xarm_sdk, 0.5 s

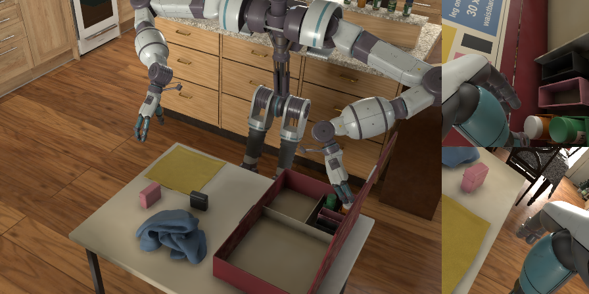R 475 -365 132, 0 0 -100, 100 -1 0, 119, tips 21 -14 152, 30 130 154, 6 130 155. L 424 506 132, -23 41 -88, -83 -56 -4, 41, tips 21 -27 153, 30 -88 154, 6 -89 155. Base. Camera 1819 787 1360, -69 -41 -60, -52 86 1
right.set_servo_cartesian([475.0, -365.5, 131.7, -179.7, -0.2, 89.5])
right.set_gripper_position(850)
right.move_thumb(21.3, -13.6, 151.9)
right.move_index(29.9, 129.6, 153.6)
right.move_middle(5.7, 130.3, 154.5)
left.set_servo_cartesian([423.9, 505.7, 132.4, -177.3, 28.3, -54.9])
left.set_gripper_position(291)
left.move_thumb(21.5, -27.4, 153.0)
left.move_index(29.6, -88.1, 154.2)
left.move_middle(5.9, -89.1, 154.6)
base.move(0.0, 0.0, 0.0)

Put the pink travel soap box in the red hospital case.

right.set_servo_cartesian([475.1, -365.5, 131.6, -179.7, -0.2, 89.5])
right.move_index(30.0, 129.5, 153.6)
right.move_middle(5.7, 130.2, 154.5)
left.set_servo_cartesian([430.6, 492.8, 170.6, -177.4, 28.4, -54.9])
left.move_thumb(21.7, -27.2, 153.0)
left.move_index(29.5, -88.3, 154.3)
left.move_middle(5.9, -89.1, 154.7)
base.move(-0.1, 0.1, 0.0)
